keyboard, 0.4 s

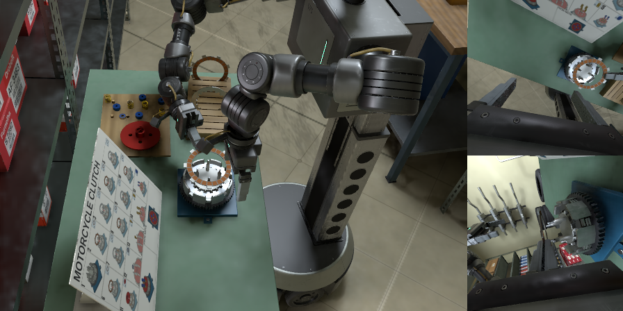R 1 1017 933, 44 18 -88, -8 98 17, 2. L 84 859 710, 0 100 0, -23 0 97, 110. Camera 1151, 7 74 67, 100 -9 0

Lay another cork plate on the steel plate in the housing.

R> f15 w1 x2
